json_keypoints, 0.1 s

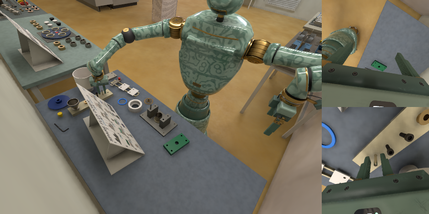R 502 -543 51, 0 0 -100, 75 -67 0, 26. L 435 389 329, 0 1 -100, 100 0 0, 110. Base. Camera 1009 191 792, -61 -32 -73, -53 85 7
{"right": {"points": [501.8, -542.3, 170.5, 484.4, -527.2, 50.5, 518.8, -557.8, 50.5]}, "left": {"points": [434.5, 387.4, 449.2, 499.6, 388.6, 329.2, 369.6, 388.5, 329.1]}, "base": [0.0, 0.0, 0.000]}

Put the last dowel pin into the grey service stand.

{"right": {"points": [501.1, -542.2, 171.0, 493.5, -535.8, 51.0, 508.5, -549.1, 51.0]}, "left": {"points": [434.6, 387.3, 449.1, 499.6, 388.4, 329.1, 369.6, 388.6, 329.1]}}
